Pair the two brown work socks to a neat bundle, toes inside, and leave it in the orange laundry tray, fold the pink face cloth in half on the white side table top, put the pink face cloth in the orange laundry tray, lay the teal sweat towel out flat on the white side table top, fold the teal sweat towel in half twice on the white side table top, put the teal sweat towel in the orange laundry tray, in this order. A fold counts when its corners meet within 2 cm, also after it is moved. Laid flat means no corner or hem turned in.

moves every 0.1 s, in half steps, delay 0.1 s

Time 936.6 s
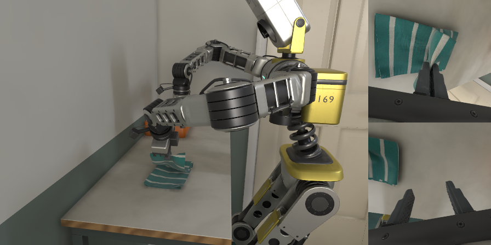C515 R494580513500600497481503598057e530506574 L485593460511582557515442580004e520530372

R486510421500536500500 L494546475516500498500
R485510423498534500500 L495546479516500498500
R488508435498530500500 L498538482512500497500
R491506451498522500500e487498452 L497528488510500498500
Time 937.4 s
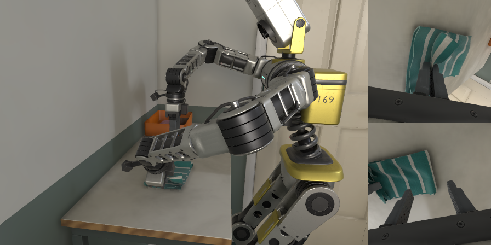C515 R489583489499600497518503598061e521507552 L483607452513571569513429569004e524539369

hold
hold
L500498500500500500505
L499496496500500500515
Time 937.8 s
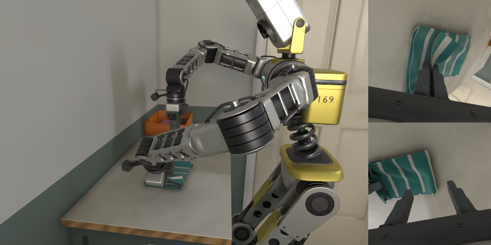C515 R489583489499600497518503598061e521507553 L483607452513571569513429570004e524539369

L498492492
L497490488500500500507
L497486476e507484492
L494482462498500500505e515484486
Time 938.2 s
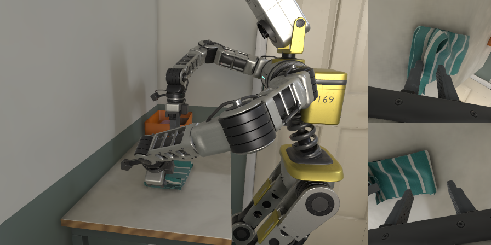C515 R489583489499600497518503598061e521507553 L483606450513571569513429570026e525538369

L494478456492500502500e521484483
L499478457486500503509e517482486
L505478468476500503500
L510480479468500505509
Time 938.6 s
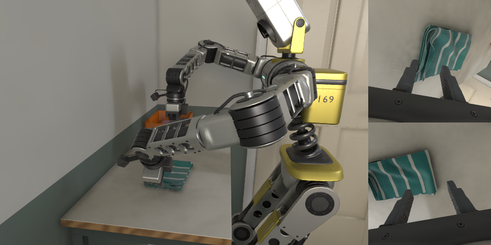C515 R489583489499600497518503598061e521507553 L482601441512576564514435575040e529534365

L512480489466500505500
L512482491466500505509
L512482491466502505500
L510482492464502506509
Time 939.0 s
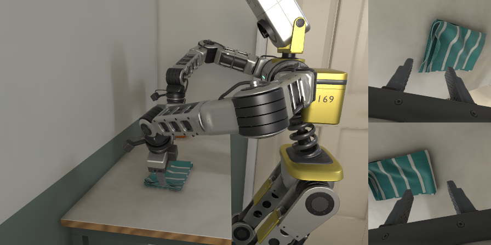C515 R489583489499600497518503598061e521507553 L484597438508590543517456588058e529530365

L510482492464500506500
L513482493464500506508
L512482491466500505500
L512482491469500507505
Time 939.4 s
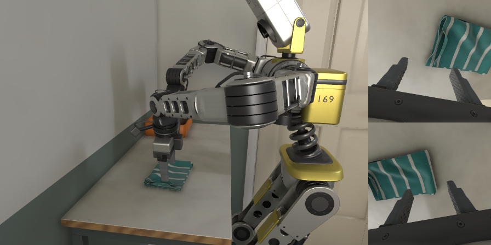C515 R489583489499600497518503598061e521507553 L486593437505597522518478596075e526526367

L511484493473500506500
L507488494478500503500
L503494497488500501500e487484513
L502500500496500501500
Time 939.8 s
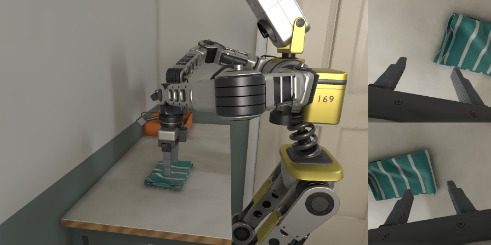C515 R489583489499600497518503598061e521507553 L488589435500600501519499598080e521524371

hold
hold
L503506512500500500484
L505514523500500500460
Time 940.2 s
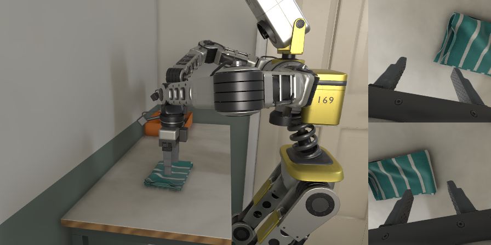C515 R489583489499600497518503598061e521507553 L489590435500600500519500598080e521522371

L510522535500500500460
L511528541500500500461
L513532542
L511536541500500500465
